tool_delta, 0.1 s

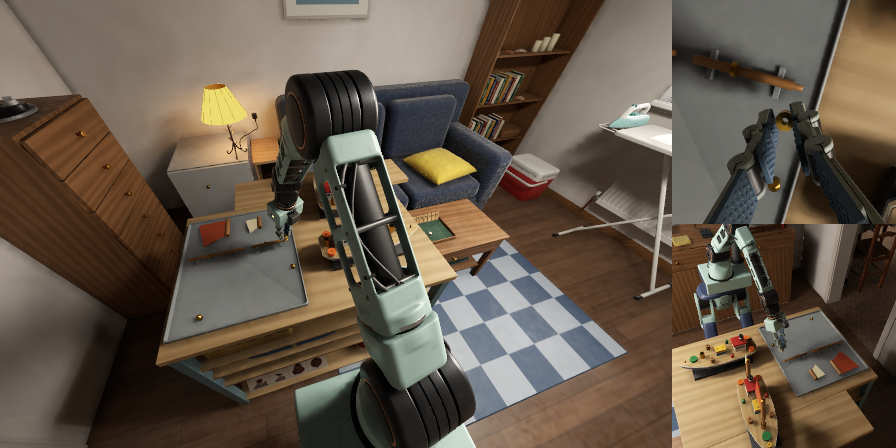R -188 616 570, -21 96 20, 69 0 73, 16. Base. Head -16 45. Camera 1532, 0 71 71, 100 0 0

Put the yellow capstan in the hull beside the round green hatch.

R507509448500500500484 B500500500
